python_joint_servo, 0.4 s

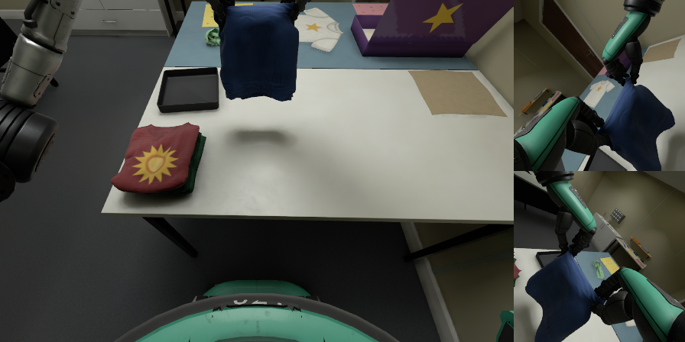R joints 96 38 -74 86 77 -59 15, 631 -71 1104, 17 11 -98, 81 56 20, 1, tips 16 37 125, 24 54 127, 5 53 126, -12 47 122, -28 49 109. L joints 73 24 -38 86 55 -77 6, 631 64 1104, 17 -12 -98, -80 56 -21, 2, tips 15 -35 125, 22 -53 127, 1 -51 127, -12 -47 122, -27 -49 110. Torso joints 258. Base. Head 0 51. Camera 121 -1 1298, 54 0 -84, 0 -100 0
right.servo_j([1.676, 0.659, -1.288, 1.502, 1.340, -1.028, 0.264])
right.gripper.move(0.001)
right.move_thumb(0.016, 0.037, 0.125)
right.move_index(0.024, 0.054, 0.127)
right.move_middle(0.005, 0.053, 0.126)
right.move_ring(-0.012, 0.047, 0.122)
right.move_little(-0.028, 0.049, 0.109)
left.servo_j([1.274, 0.420, -0.672, 1.503, 0.956, -1.351, 0.100])
left.gripper.move(0.002)
left.move_thumb(0.015, -0.035, 0.125)
left.move_index(0.022, -0.053, 0.127)
left.move_middle(0.001, -0.051, 0.127)
left.move_ring(-0.012, -0.047, 0.122)
left.move_little(-0.027, -0.049, 0.110)
torso.move(0.258)
base.move(0.000, 0.000, 0.000)
head.move(0.001, 0.892)

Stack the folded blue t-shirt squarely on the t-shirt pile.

right.servo_j([1.675, 0.661, -1.287, 1.502, 1.343, -1.027, 0.261])
right.gripper.move(0.000)
right.move_thumb(0.019, 0.069, 0.109)
right.move_index(0.019, 0.034, 0.118)
right.move_middle(0.005, 0.041, 0.121)
right.move_ring(-0.012, 0.048, 0.122)
left.servo_j([1.275, 0.418, -0.673, 1.502, 0.955, -1.351, 0.100])
left.gripper.move(0.000)
left.move_thumb(0.019, -0.069, 0.109)
left.move_index(0.019, -0.031, 0.116)
left.move_middle(0.005, -0.040, 0.121)
left.move_ring(-0.012, -0.048, 0.122)
left.move_little(-0.028, -0.050, 0.110)
base.move(0.004, 0.113, -0.002)
